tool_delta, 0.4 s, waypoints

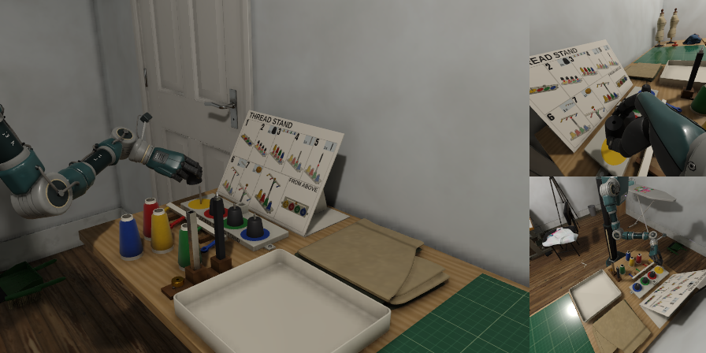R -228 475 1310, 49 69 54, 81 -11 -58, 35, tips 14 21 124, 24 70 125, 6 72 125, -10 43 56, -22 42 51. Base. Camera 1384, -1 35 94, 100 2 0

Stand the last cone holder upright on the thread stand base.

R508506515501502516485t501522494i499490498m500489497r500500500l500500500
